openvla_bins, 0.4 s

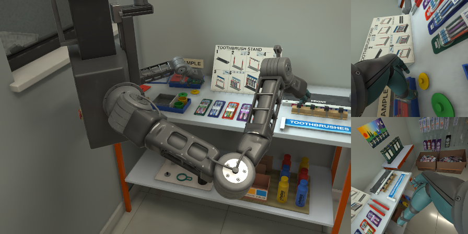R 391 -93 1162, -4 17 98, 97 25 0, 96, tips 15 -12 123, 21 106 124, 4 106 125, -13 107 122. L 113 -190 1919, -6 43 90, -98 15 -13, 38, tips 15 -10 124, 15 -83 125, 6 -44 74, -10 -40 66. Base. Camera 871, -6 -86 -51

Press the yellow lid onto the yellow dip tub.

128 128 128 128 128 128 255 128 128 128 128 128 128 128 128 128 128 128 128 129 141 135 128 128 128 44 128 116 128 128 140 128 128 128 128 128 128 128 128 128 128
